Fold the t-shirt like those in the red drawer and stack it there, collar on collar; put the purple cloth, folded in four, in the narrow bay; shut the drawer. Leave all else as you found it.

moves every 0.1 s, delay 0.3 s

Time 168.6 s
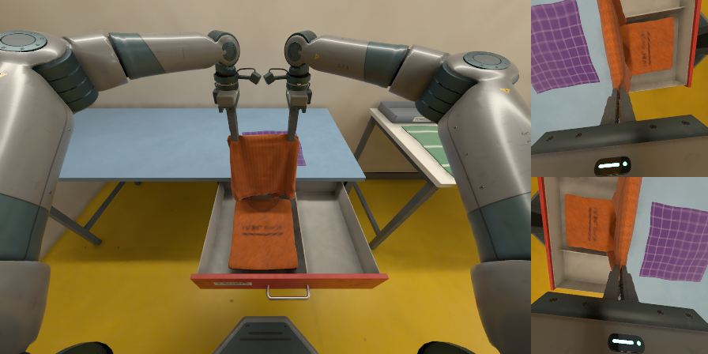C546 R523592388500600500502500600005e588530332 L473591389500600500498500400005e408523332 E500545

hold
R499503502 L499504501
R498509505 L497509504
R496518508 L496518507
R495525509 L495525509e505515506
R496530507 L496530507
R498533503 L498532503
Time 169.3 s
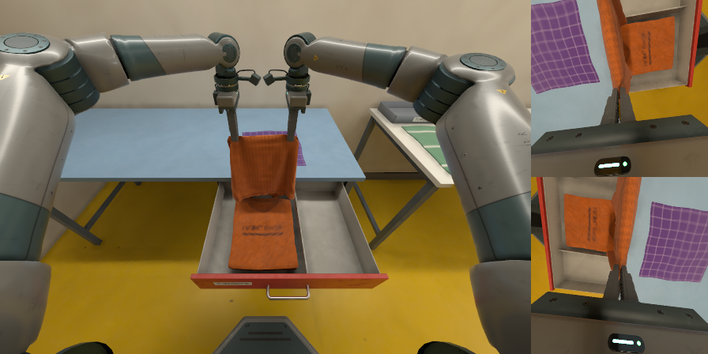C546 R523593389500600500502500600005e587530332 L473593390500600500498500400005e408524333 E500545

R500533499 L499533499
R500534495 L500533495
R501532491 L500532491
R500530486 L500530486e495515502
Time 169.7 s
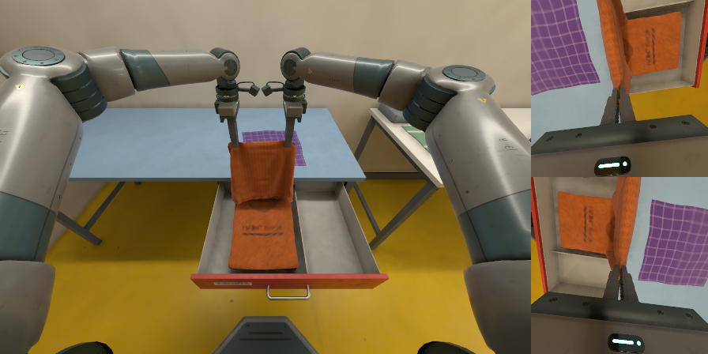C546 R522602391500600500502500600005e585535333 L472602392500600500498500400005e409528334 E500545

R500527480 L500526480e492511500
R500523475 L500523475e491508499
R500521471 L500521472
R501520470 L500520470
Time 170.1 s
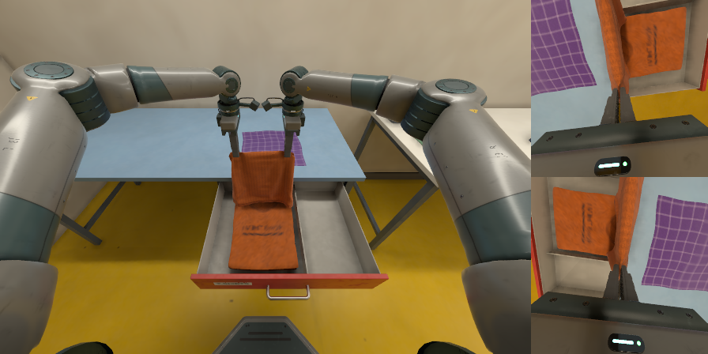C546 R522613389500600500502500600005e587541334 L472612389500600500498500400005e407533334 E500545

R500520471 L500520470
R500520471 L500520471
R500520470 L500521471
R500520470 L500521471
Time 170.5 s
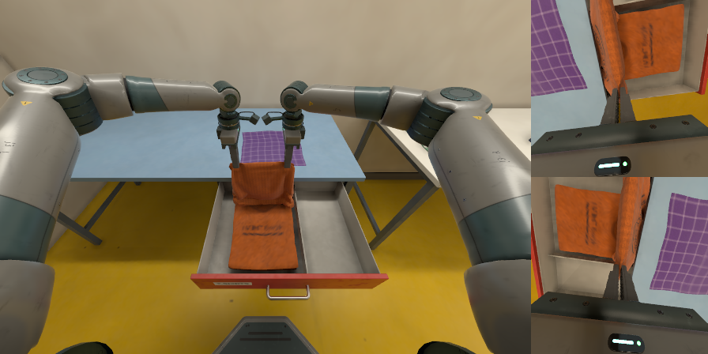C546 R522620381500600501502499600005e592544333 L471620382500600500498500400005e403535334 E500545

R500520470 L500521470e494509499
R501520470e507509498 L500520470e495507499
R501520471 L500519470
R500521470 L501519470
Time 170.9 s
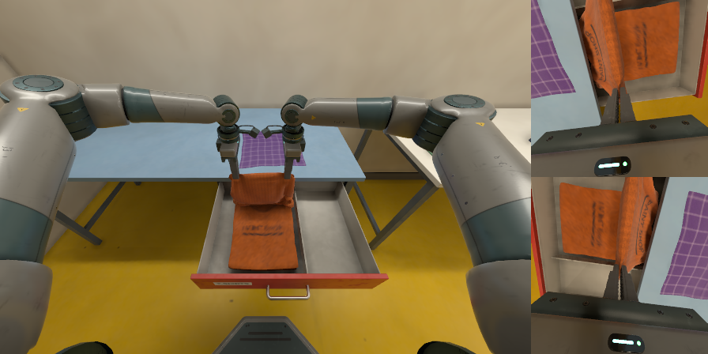C546 R521626372500600501502499600005e596547332 L471626373500600500498500400005e399538333 E500545

R500520470 L500520470
R500520470 L500520470
R500520471 L500520471
R500521471 L500521470
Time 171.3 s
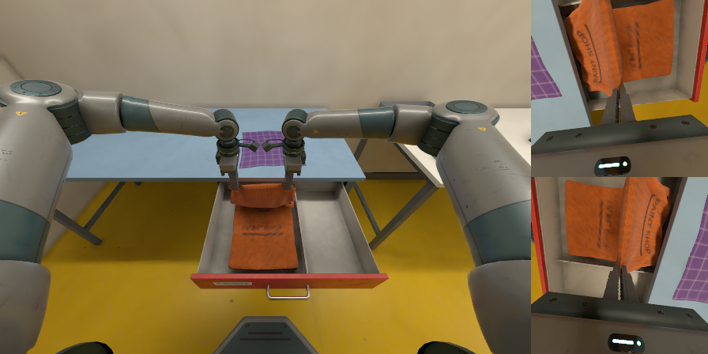C546 R521633363500600500502500600005e599550331 L471633364500600500498500400005e396540332 E500545

R500521471 L500521471
R500521471 L500521471
R500521471 L501521471e500511501
R501522471 L500522471
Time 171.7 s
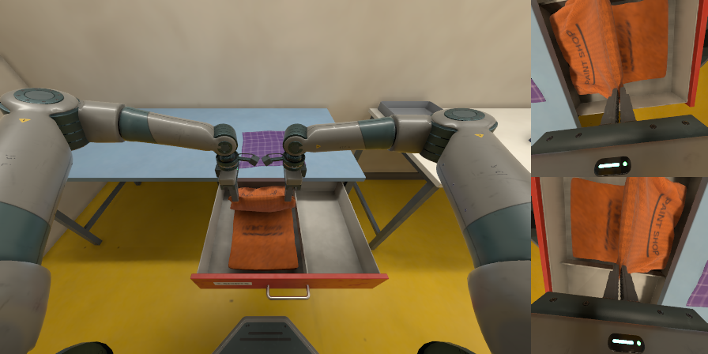C546 R521639355500600500502500600005e601553330 L471639356500600500498500400005e394543332 E500545

R501522471 L500522472
R501522472 L500522472
R500522472 L500522472
R500522472e500514499 L500522472
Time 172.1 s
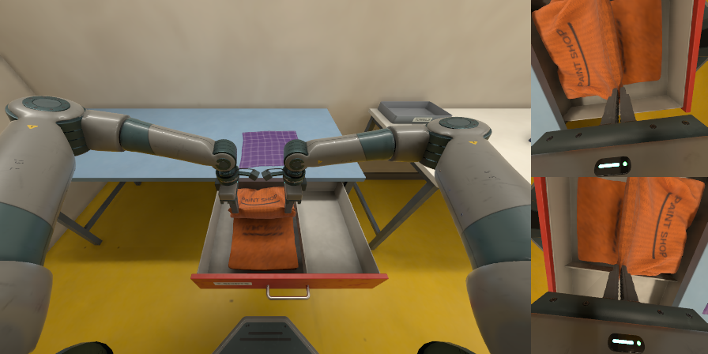C546 R521647346500600500502500600005e602558330 L471647347500600500498500400005e394547332 E500545

R500522472 L500522472
R500522472 L500522472
R500522472 L501521471
R500521472 L501521471
